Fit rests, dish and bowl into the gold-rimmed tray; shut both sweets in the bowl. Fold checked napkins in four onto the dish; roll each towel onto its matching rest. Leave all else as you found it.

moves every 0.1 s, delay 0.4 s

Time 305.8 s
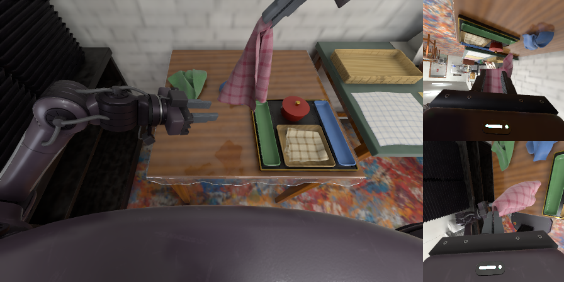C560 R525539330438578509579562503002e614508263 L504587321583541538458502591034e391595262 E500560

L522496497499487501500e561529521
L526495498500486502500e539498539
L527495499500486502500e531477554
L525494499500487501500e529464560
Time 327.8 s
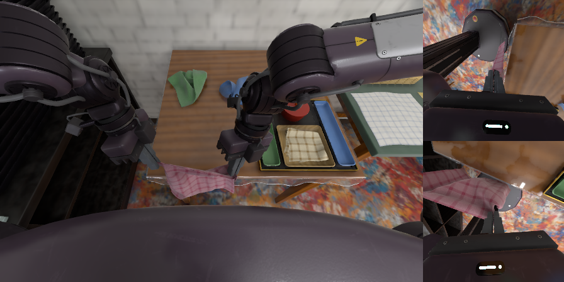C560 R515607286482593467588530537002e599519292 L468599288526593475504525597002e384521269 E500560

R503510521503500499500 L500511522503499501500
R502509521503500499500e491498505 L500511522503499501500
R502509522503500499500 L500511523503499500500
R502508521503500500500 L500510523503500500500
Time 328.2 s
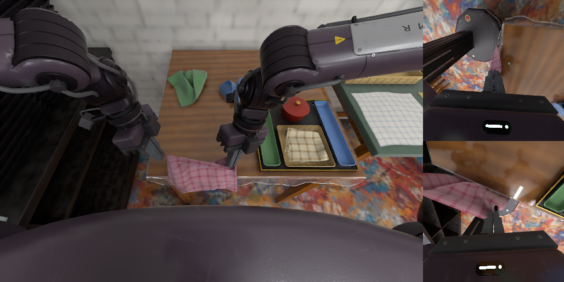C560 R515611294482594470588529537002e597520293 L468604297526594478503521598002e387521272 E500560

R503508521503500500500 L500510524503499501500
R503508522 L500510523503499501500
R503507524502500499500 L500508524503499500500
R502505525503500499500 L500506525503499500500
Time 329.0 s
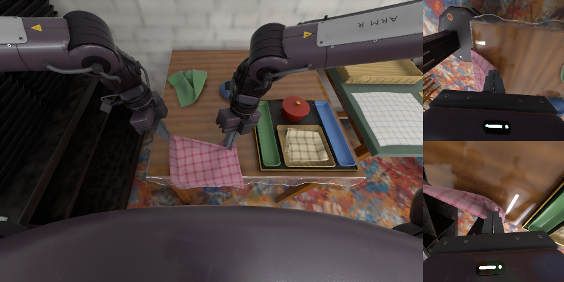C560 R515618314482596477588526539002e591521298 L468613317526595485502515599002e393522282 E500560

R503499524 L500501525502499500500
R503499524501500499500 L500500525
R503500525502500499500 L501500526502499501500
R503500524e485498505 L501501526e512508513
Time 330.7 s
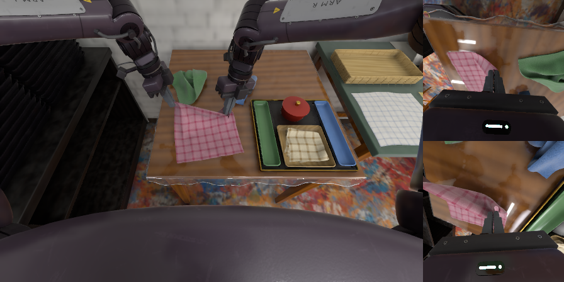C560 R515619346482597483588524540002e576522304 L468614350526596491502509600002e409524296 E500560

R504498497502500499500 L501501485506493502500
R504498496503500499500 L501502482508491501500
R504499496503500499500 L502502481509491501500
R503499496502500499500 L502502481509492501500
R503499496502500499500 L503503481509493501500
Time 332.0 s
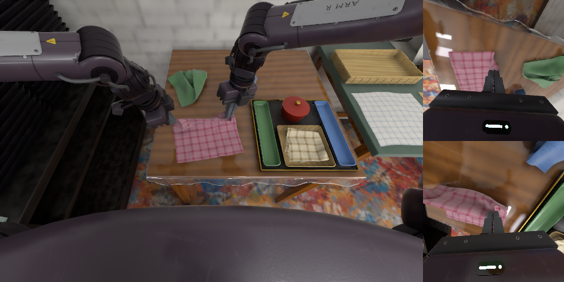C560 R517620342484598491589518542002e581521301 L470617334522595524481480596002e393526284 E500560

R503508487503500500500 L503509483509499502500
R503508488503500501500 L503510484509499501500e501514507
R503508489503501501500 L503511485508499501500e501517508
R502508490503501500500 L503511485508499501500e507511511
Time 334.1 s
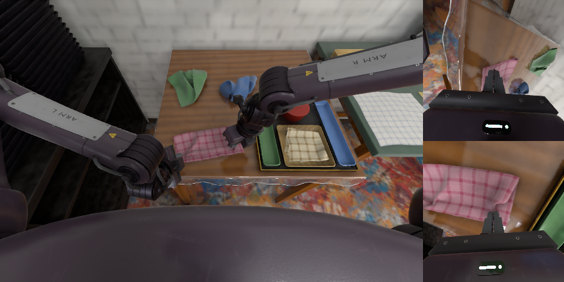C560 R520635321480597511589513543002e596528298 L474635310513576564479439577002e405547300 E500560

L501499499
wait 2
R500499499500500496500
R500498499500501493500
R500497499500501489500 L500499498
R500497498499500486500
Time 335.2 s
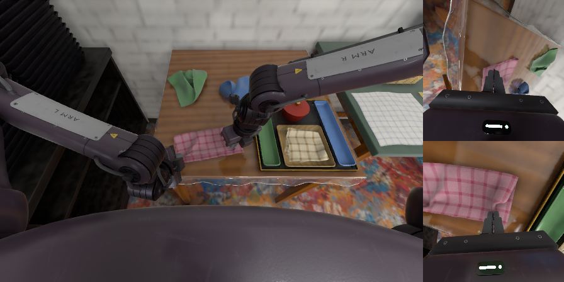C560 R520635321490599511591505542002e589526301 L474635310513576564479439577002e406547300 E500560

R500499498501501485500
R500500498502500485500e457500503 L501499498
R500501498502500485500e453497499
R499502499503501487500e455496495 L501500497
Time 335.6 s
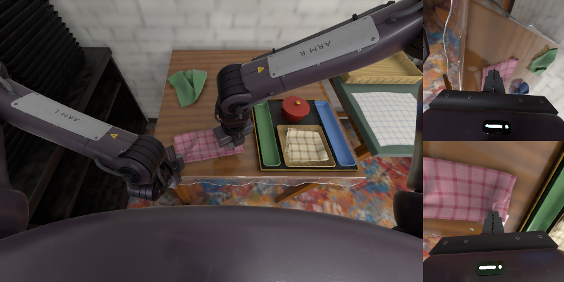C560 R520633321512599510590485541002e572523305 L474635310513576564479439577002e406547300 E500560

R499505499503504494500
R499507498502506502500 L502500497
R501507498501506509500 L503499497
R501505499500504513500 L503500497
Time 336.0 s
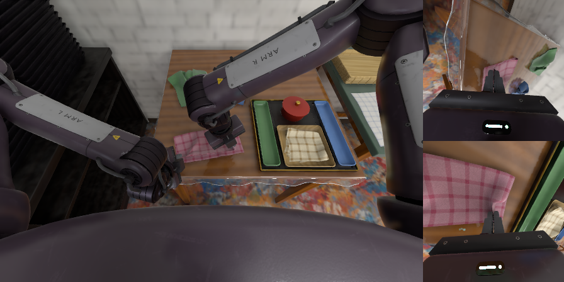C560 R520634320534593511584464540002e553523306 L474635310513576564479439576002e407548301 E500560

R501503499499503514500e540504503
R500502499498503515500
R500501499498503515500
R501500499498502514500 L501499498
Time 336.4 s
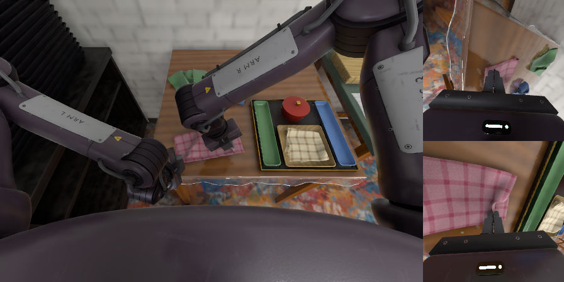C560 R520636320535593511587463533002e551523306 L475635309513576564479439576002e408549301 E500560

R501500499499502511500
R501501500499501508500
hold
hold
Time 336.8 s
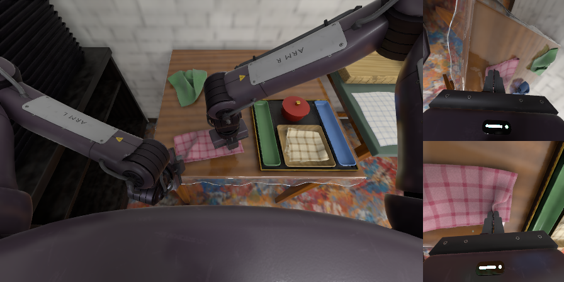C560 R519637320514599508594484529002e568525306 L475635309513576564479439576002e408550301 E500560

hold
R500499499499500501500
R500500499496500502500
R500501499495501502500
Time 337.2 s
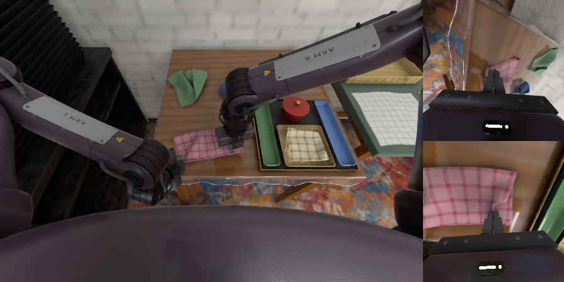C560 R520638320502600506596496528002e578526305 L474635309513576564479439576002e408550302 E500560

R500501499497500502500
R500500499499500501500
R501500499
hold
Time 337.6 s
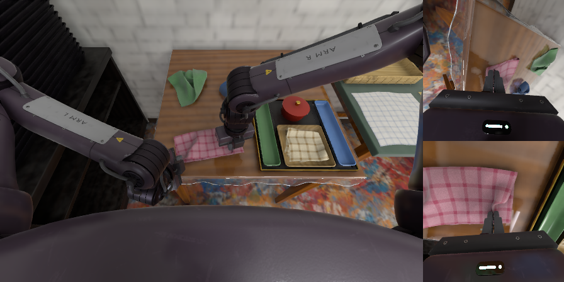C560 R520638320501600503596498528002e579526305 L475635309513576564479439576002e408550302 E500560

R500501500
hold
hold
R502501499500500500514
R505501500
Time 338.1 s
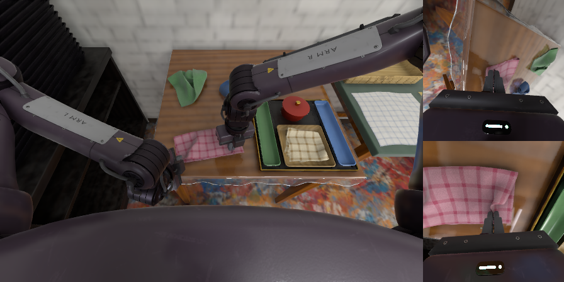C560 R520638320500600500596500527002e580527305 L475635309513576564479439576002e408550302 E500560

R507500500
hold
hold
hold
hold
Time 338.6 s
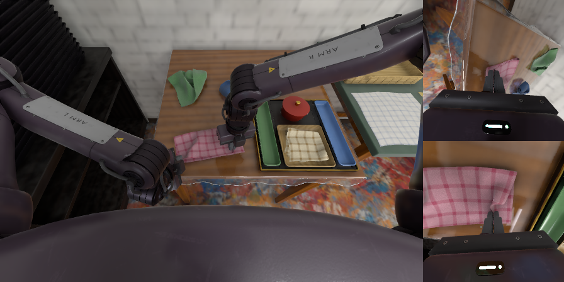C560 R521638321500600500596500527002e580527305 L475635309513576564479439576002e408550302 E500560

hold
R502500500500500500516
R505501500
R507501501
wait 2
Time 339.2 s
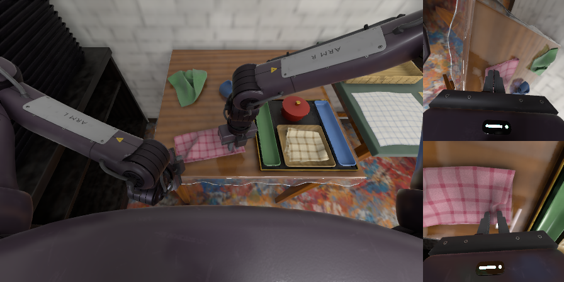C560 R521638320500600500596500527016e581527304 L475635309513576564479439576002e408550302 E500560

hold
hold
hold
R501494499 L504499497e510501506
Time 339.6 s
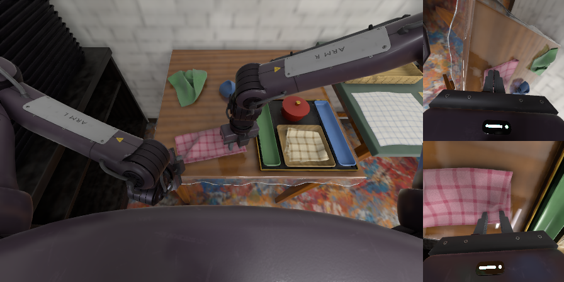C560 R523638321500600500596500527031e583527304 L475635309513576564479439576002e408550302 E500560

R501488499 L508499496e521506510
R501490499 L507499497e515506509
Le506502502
hold
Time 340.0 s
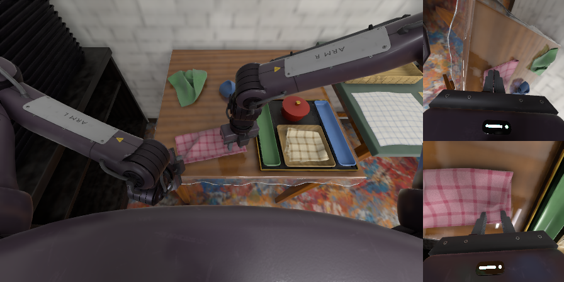C560 R523638321500600500596500527032e583527304 L475635309513576564479439576002e408550302 E500560

L500499498
hold
hold
L501499498500500500511
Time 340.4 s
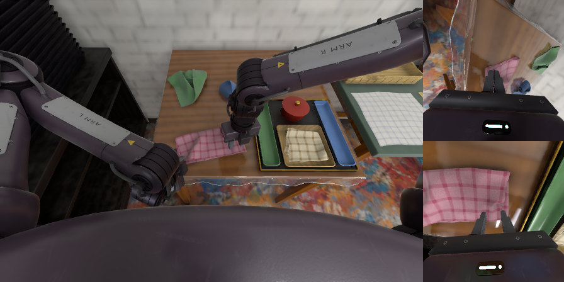C560 R523635321500600500596500527032e583525303 L476635308513576564479439576002e414552305 E500560

hold
hold
hold
hold
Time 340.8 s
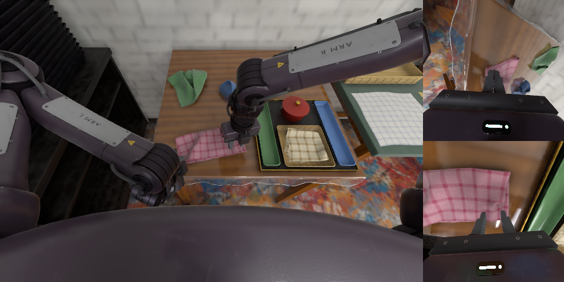C560 R523635321500600500596500527032e583525303 L476635308513576564479439576002e414552305 E500560

hold
hold
hold
R499497499500500500524 L499498496496500501500e495485498
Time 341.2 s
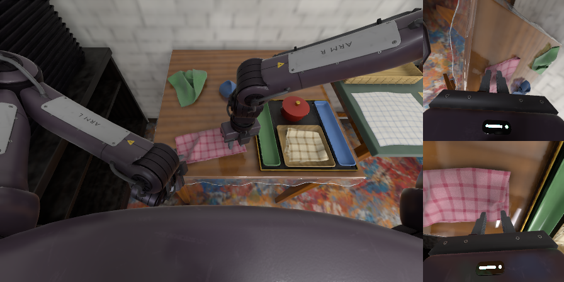C560 R523635321500600500596500527032e583525303 L476635308513576564479439576013e414552304 E500560

R499495499 L498497494491500502500e489476495
R497491499 L496495491487500503500e474492486
R495487500 L493494490484500503500e461511478
R488485501500501500500 L487493492484500504500e461511475
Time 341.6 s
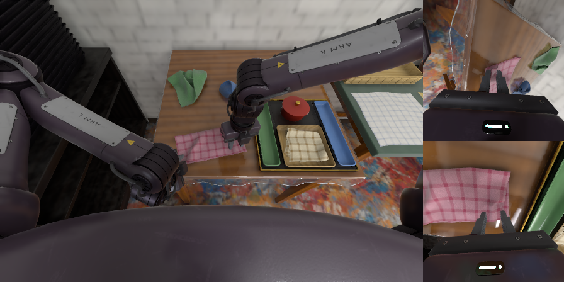C560 R523635321500600500596500527032e583525302 L476635307513577562479441578013e413549304 E500560

R483485502500502500500 L483491496484500504500e470494478
R482490503 L483488503484502505500e480478482
R484495502500501500500 L485487509484503505500e486475485
R485495503501501500500 L486484513484504505500e493473489
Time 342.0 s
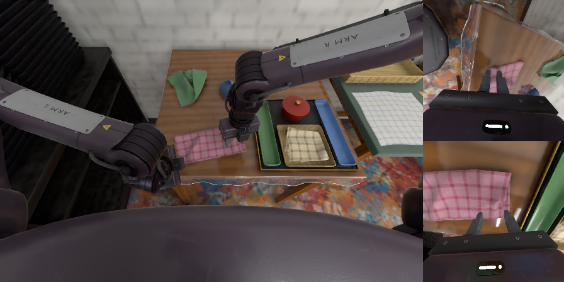C560 R521630321500600500596500527055e583523302 L473633305509588546481456588013e404548299 E500560

R485497502500501500500 L486484513484504505500e499475494
R482498502500502500500 L488485515487504502500e499476493
R481498502 L489486518491504500500e498478492
R486499501 L489487521494503498500e497487492
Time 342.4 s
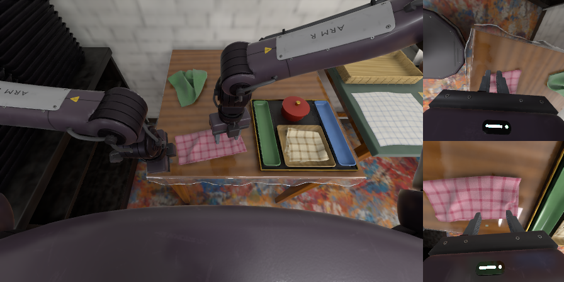C560 R514627323500600500597500525056e578522303 L466628307504597524487477596013e395542291 E500560

R492499500 L490488522497503496500e495495492
R495499500500501500500 L491488522498503496500
R495499500 L491488523498502496500
R495500500 L491489523498502496500
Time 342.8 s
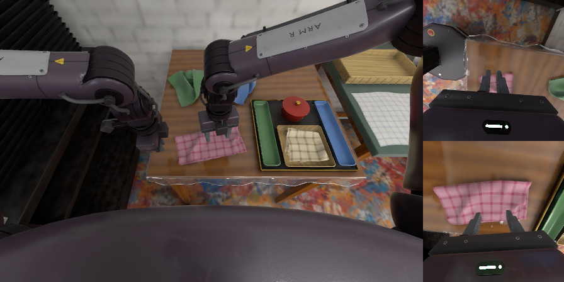C560 R506626324500600500597500523056e570522305 L461622314503600506493494600013e394531287 E500560

R495500500 L492489522499503496500
R497499499 L494491517499502497500
R498499499 L496493511499501498500
L499496505500501499500
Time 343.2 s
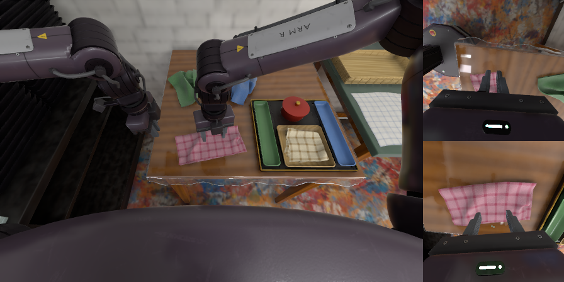C560 R503627324500600500598500522056e567523306 L456617325510600502497498600013e391530284 E500560

hold
hold
hold
hold
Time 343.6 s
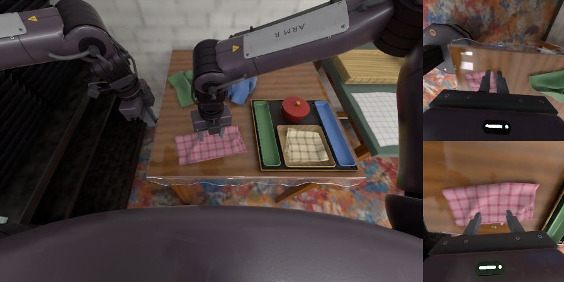C560 R502627324500600500598500522056e566523306 L454614332514599500500500600013e391530283 E500560

hold
hold
L501500499
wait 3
R501504499
R500509499
R500513499
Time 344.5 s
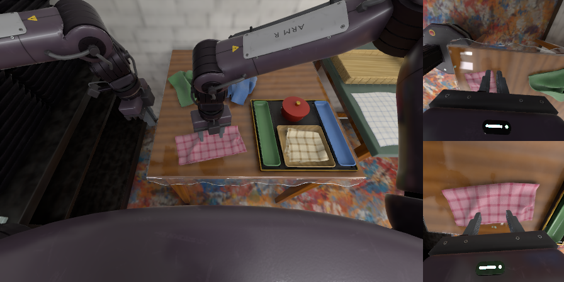C560 R502627324500600500598500522056e566523306 L454614332514599500500500600013e391530283 E500560

R500516499
R500518499
R500517499
R500513499500501500500
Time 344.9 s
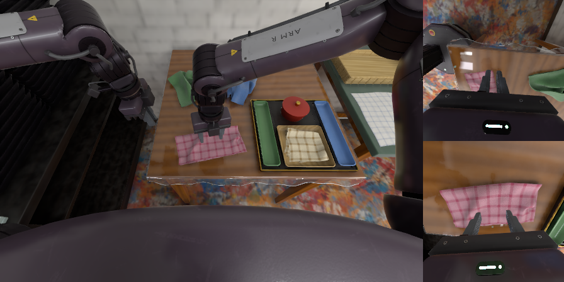C560 R501629324500600500598500522056e565524306 L454614332514599500500500600013e391530283 E500560

R500508499
R500504499
hold
hold
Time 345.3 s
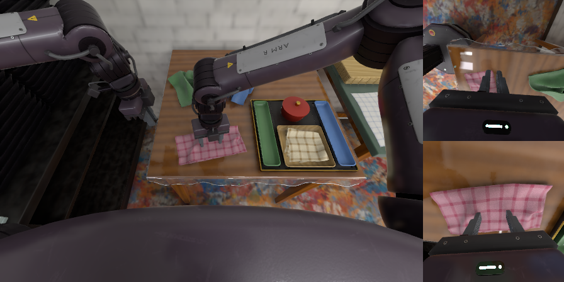C560 R501637324501600500598499522056e563529308 L454614332514599500500500600013e391530283 E500560

R501500499
R501501499
R501502499
hold
R501503499
hold
R501502499
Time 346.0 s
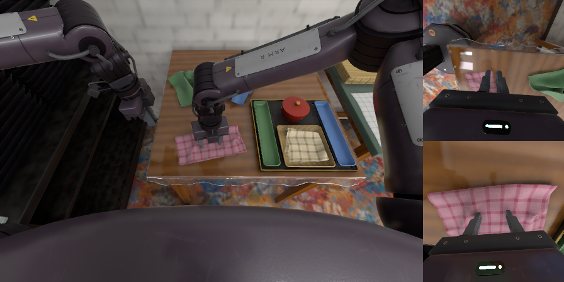C560 R501639324500600500598500521056e563531309 L454614332514599500500500600013e391530283 E500560

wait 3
R501502499501500500495
hold
R501502499500500500500
hold
hold
R501502499500500500495
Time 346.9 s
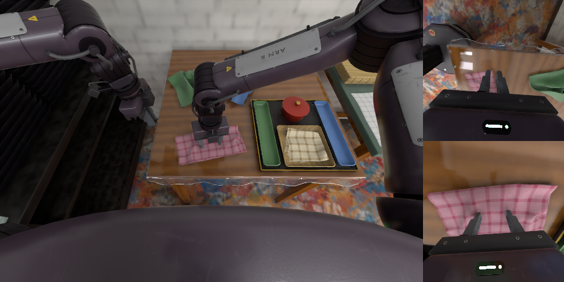C560 R501639324500600500598500521056e563531309 L454614332514599500500500600013e391530283 E500560

hold
R502502499500500500495
hold
R501503499500500500495
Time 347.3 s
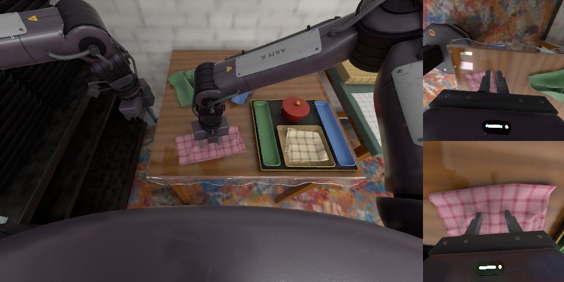C560 R501639324500600500598500521051e563531309 L454614332514599500500500600013e391530283 E500560

R501502499
R501502499500500500497
hold
hold
